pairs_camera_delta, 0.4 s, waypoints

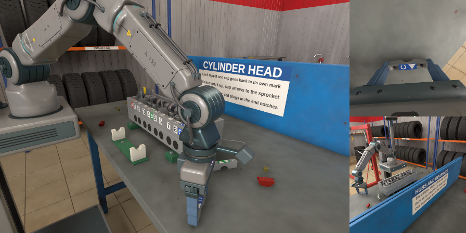R 54 192 440, 2 94 34, -36 32 -87, 83. Base. Camera 1156, -1 -94 -34

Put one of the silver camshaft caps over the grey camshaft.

position x=+11 y=-139 z=+63 rotation rx=-0.1 ry=+14.3 rz=+5.3 grip=-10 | base forward=+0 left=+0 turn_left=+0.0
